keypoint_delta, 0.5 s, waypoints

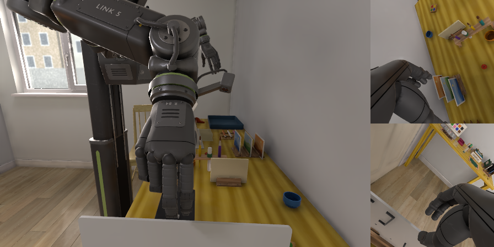R -6 144 200, 1 100 6, -6 6 -100, 25, tips 13 20 104, 20 58 105, 5 59 105, -9 34 56, -18 33 50. L 114 -35 945, 15 88 45, -41 -36 84, 81, tips 13 10 103, 18 -89 104, 3 -90 105, -11 -90 102, -24 -88 86. Base. Camera 406, 0 25 97, 100 0 0

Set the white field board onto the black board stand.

R501529501499499495500499504t500501500i500500500m500499500r500500500l500500500 L501500500
